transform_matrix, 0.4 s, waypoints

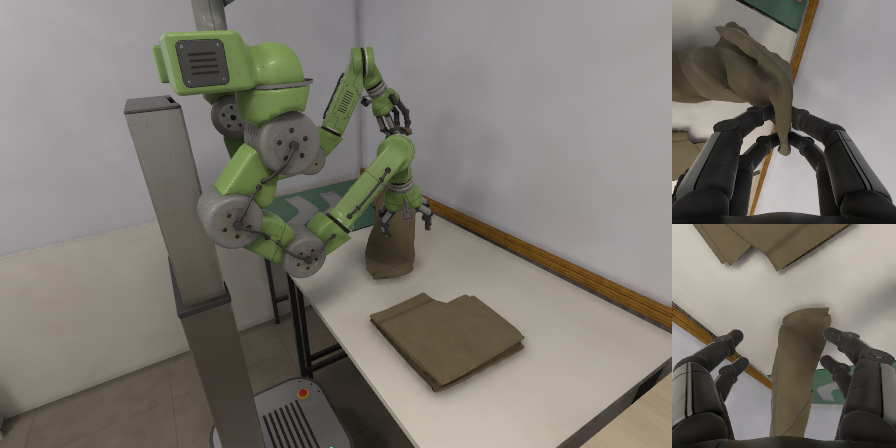R 432 -131 241, 33 23 -91, -85 49 -18, 89, tips 18 -53 147, 18 52 146, -18 52 146, -18 -52 146. L 590 117 441, 56 0 -83, 81 24 54, 1, tips 18 4 147, 18 -12 147, -18 -6 148, -18 10 148. Base. Camera -119 -820 684, 39 81 -44, 89 -46 -6
right matrix: -0.402 -0.854 0.331 0.432 -0.842 0.487 0.234 -0.131 -0.360 -0.185 -0.914 0.241; gripper: 0.089; thumb: 0.018 -0.053 0.147; index: 0.018 0.052 0.146; middle: -0.018 0.052 0.146; ring: -0.018 -0.052 0.146
left matrix: -0.203 0.805 0.557 0.590 0.970 0.244 0.001 0.117 -0.135 0.541 -0.830 0.441; gripper: 0.001; thumb: 0.018 0.004 0.147; index: 0.018 -0.012 0.147; middle: -0.018 -0.006 0.148; ring: -0.018 0.010 0.148
base: 0.000 0.000 0.000

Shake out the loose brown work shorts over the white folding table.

right matrix: -0.402 -0.854 0.331 0.432 -0.842 0.487 0.233 -0.131 -0.360 -0.185 -0.914 0.241; gripper: 0.090; index: 0.018 0.053 0.146; middle: -0.018 0.053 0.146; ring: -0.018 -0.053 0.146
left matrix: -0.164 0.722 0.672 0.586 0.976 0.218 0.004 0.121 -0.144 0.657 -0.740 0.504; gripper: 0.000; thumb: 0.018 -0.024 0.128; index: 0.018 0.028 0.120; middle: -0.018 0.034 0.118; ring: -0.018 -0.030 0.120
